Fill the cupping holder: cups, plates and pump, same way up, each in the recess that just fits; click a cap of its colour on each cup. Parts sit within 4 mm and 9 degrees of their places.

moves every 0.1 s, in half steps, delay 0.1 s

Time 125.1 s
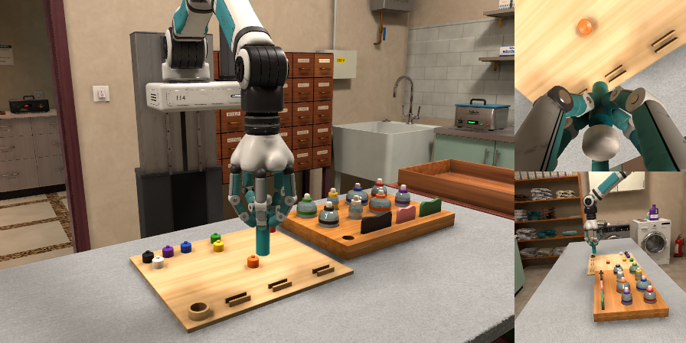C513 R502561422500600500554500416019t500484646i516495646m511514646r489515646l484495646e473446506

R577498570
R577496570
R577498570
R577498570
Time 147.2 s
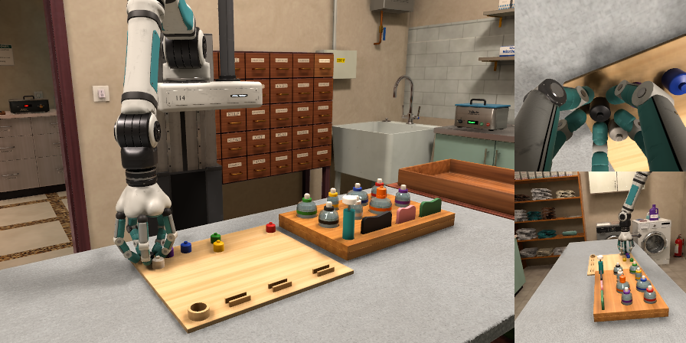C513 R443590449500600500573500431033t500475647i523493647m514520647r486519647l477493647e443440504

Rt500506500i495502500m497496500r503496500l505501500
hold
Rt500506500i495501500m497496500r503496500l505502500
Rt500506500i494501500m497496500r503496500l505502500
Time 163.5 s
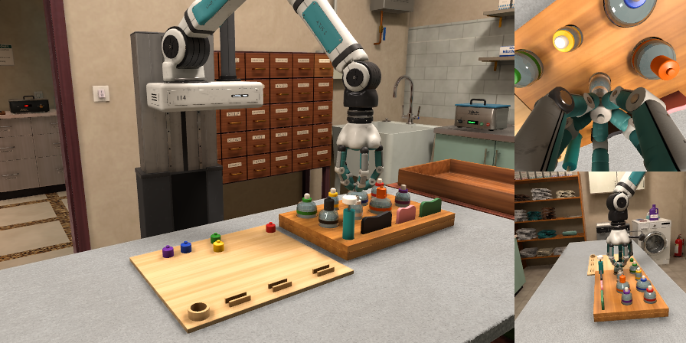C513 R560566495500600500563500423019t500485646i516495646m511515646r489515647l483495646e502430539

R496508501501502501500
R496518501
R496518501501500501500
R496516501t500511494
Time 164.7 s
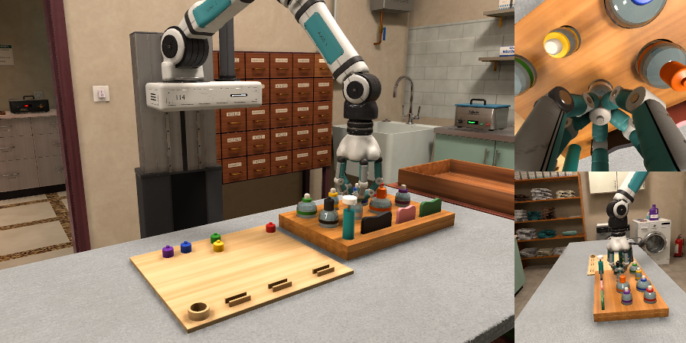C513 R559573495499600500563501422018t500484647i515494646m510514645r489514646l484494646e505436537

R496484501
R496484501
R496486501
hold
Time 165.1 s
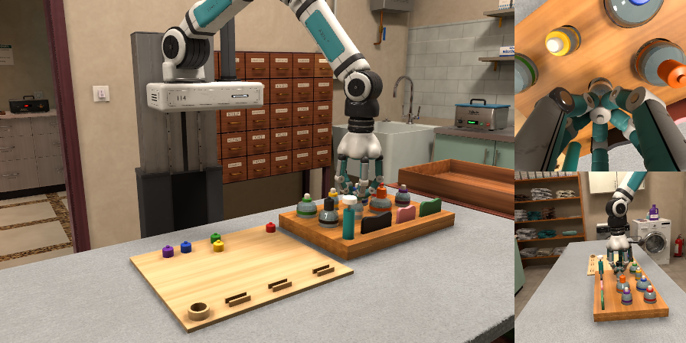C513 R559571495498600501563502422019t500484647i515495646m510514646r489515646l483494646e504434537

hold
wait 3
R496498501
hold
hold
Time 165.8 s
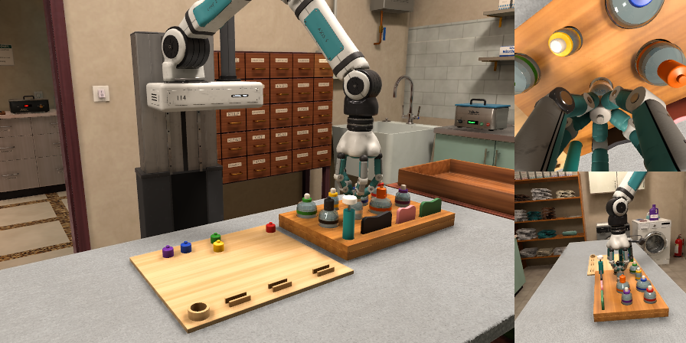C513 R559570495499600501563502422019t500484647i515495646m510514646r489515646l483494646e504434537

hold
R497504500t500505498i494502497m496495497r504494497l506502497
R497512500t500501500i499500500m500499500r500499500l501500500
Rt500499500i501500500m500501500r500501500l499500500
Rm500501500r500501500
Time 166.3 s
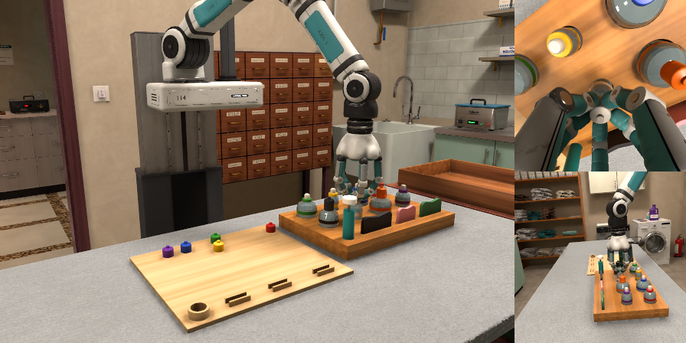C513 R559572495499600501563502422020t500483648i516494646m511515646r488515647l483494646e504434537

Rt500499499i501500499m500501499r500501499l499500499
Rt500499499m501501499r499501499
Rt500495500i505498500m503504500r497504500l495498500
Rt500492500i507498501m505507501r495506500l493498501
Rm504505501r497504500
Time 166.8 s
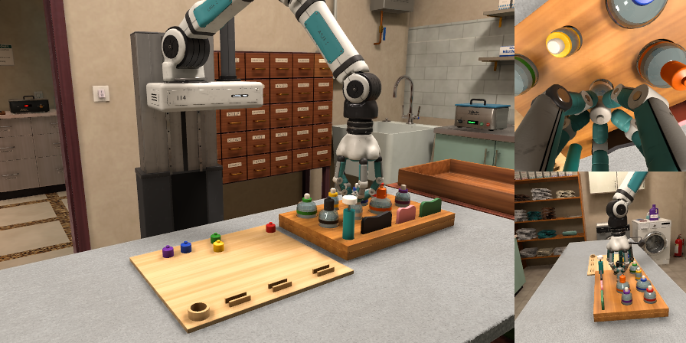C513 R559572495499600501563502422024t500482647i517494646m512517645r488517646l481494646e504435537

Rr499501500l497499501
Rt500499500m500499500l500499500
Rl501500500
R497494500t500501500i499501500m499499500r501499500l502501500
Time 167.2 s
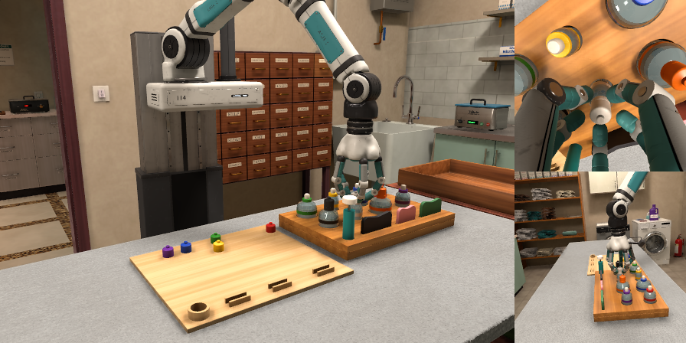C513 R559572495499600501563502422037t500474647i524492647m516522646r484521646l475492647e504435537

R497470500t500503499i497501499m499499499r502498499l502501499
R490446498t500501500i499500500m499499500r501499500l501501500
R459448487500498500500
R422466472i501500500
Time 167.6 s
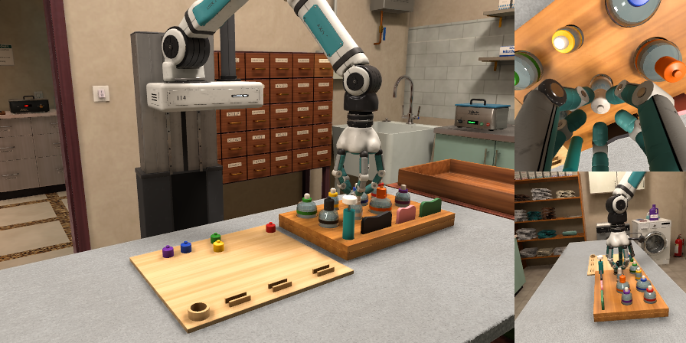C513 R559566495499600501563501422033t500476646i522493646m515520646r486520646l477493646e502431538

R404482462500496500500
R400492461
R399498462500496500500
R399498462
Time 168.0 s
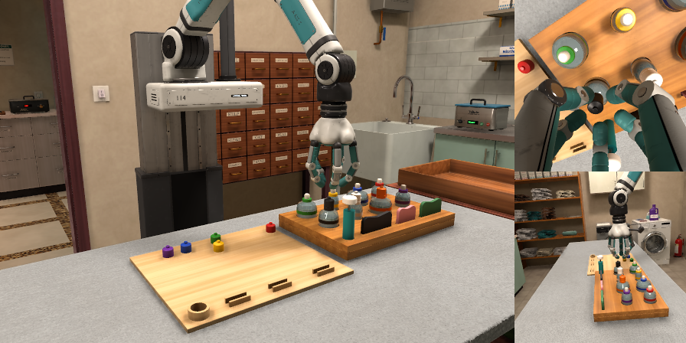C513 R540562487499600501565501424033t500476647i523493647m514520646r486520647l477493647e492423535

R399498462500498500500
R399498462499496501500
R400498461497496500500
R400498461
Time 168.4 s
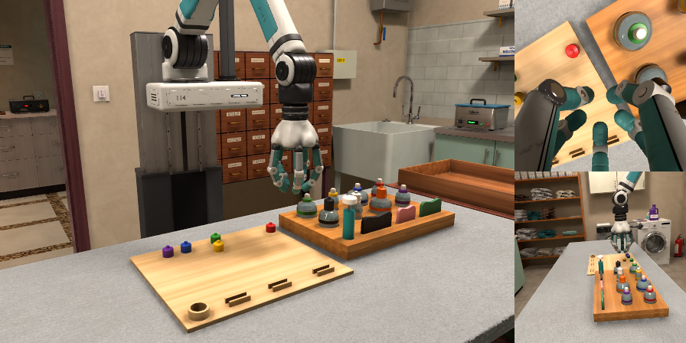C513 R520562480499600501566501425033t500476647i523493647m514520646r486520647l477493647e481419530

R399498462500496500500
R399500462
R400510461499496501500
R406524464
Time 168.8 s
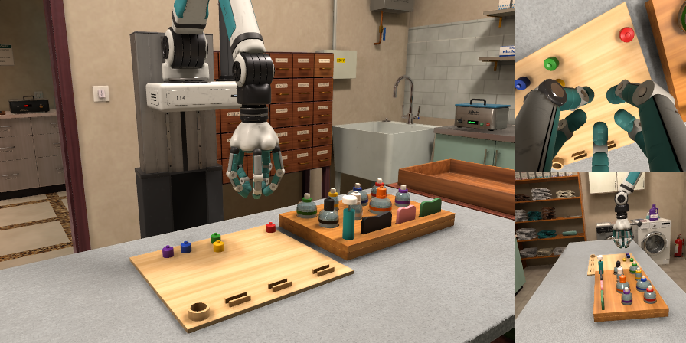C513 R496562470500600500569500427033t500476647i523493647m514520646r486520647l477493647e470418525

R424548471499498501500
R446572480500498500500
R472576491
R490562498
